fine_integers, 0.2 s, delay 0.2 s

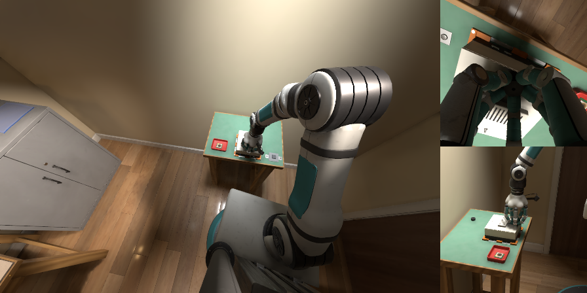R 473 178 82, 0 0 -100, 34 94 0, 18, tips 0 -17 146, 17 -5 147, 10 14 146, -10 14 146, -16 -6 146. Camera 6 209 834, 48 16 -86, 31 -95 0
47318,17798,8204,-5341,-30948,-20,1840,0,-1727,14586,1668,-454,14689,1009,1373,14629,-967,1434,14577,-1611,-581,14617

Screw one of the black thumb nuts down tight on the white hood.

47347,17775,8298,-17550,-26041,9,338,0,-144,13683,-813,241,13093,-369,-601,13139,223,-429,13121,660,232,13057
